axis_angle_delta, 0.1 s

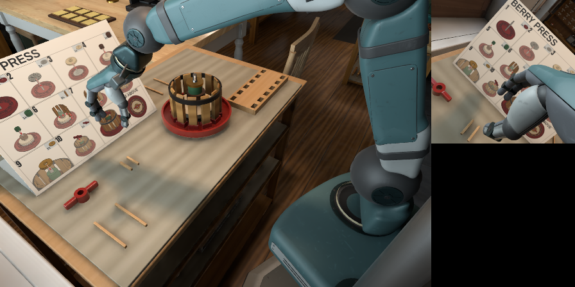R 495 375 174, -5 6 -100, 84 54 -1, 54, tips 15 12 124, 24 81 126, 7 81 125. Base. Camera -62 453 572, 61 -40 -68, -54 -84 0

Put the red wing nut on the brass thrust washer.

position: -1.7 5.1 -2.9; rotation: 0.19 0.06 0.98 3.6; gripper: 5.4; thumb: 0.0 0.0 0.0; index: 0.0 0.0 0.0; middle: 0.0 -0.1 0.0
base: 0.0 0.0 0.0
